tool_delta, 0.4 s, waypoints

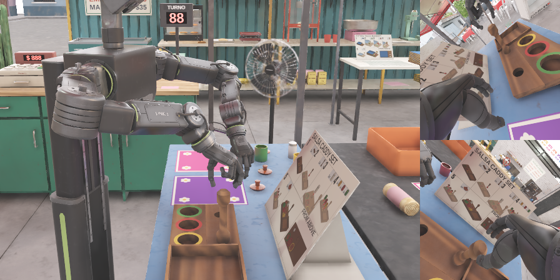R 37 470 1101, 0 100 0, 100 0 1, 44, tips 13 11 104, 20 67 105, 5 68 105, -8 34 55, -18 33 48. L 92 547 1366, 0 100 0, -34 0 94, 51, tips 13 -7 105, 20 -72 106, 5 -70 105, -9 -34 55, -18 -33 49. Base. Camera 670, 0 31 95, 100 0 0

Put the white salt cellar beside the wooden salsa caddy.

R468486435501500453501t499500500i500500500m500500500r500500500l501500502 L374611491499499462501t500500500i500500500m500498500r500500501l500501500 B500500500
